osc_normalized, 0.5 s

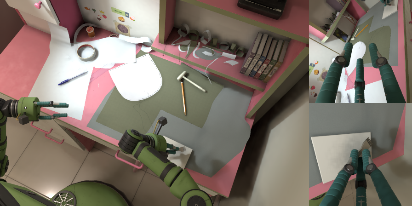R 474 -285 52, 35 -56 -75, 39 -64 66, 10. L 417 131 161, 46 -88 -12, -86 -41 -31, 34. Camera 210 -325 1072, 37 17 -92, 42 -91 0

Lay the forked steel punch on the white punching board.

[0.001, -0.004, -0.082, -0.005, -0.001, 0.010, 1.00, 0.000, 0.001, 0.000, 0.000, 0.000, 0.000, 0.33]
